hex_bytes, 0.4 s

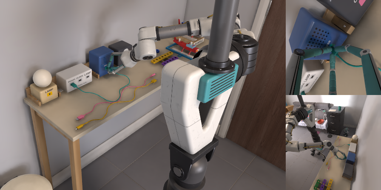R -108 781 1310, -60 65 48, 50 76 -41, 9, tips 0 -11 200, 10 4 199, -11 3 199. Base. Camera 831, 5 58 81, 100 -8 0

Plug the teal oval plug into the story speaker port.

7FB8137EB8118007FAFFF800800800800800800800800800800800800
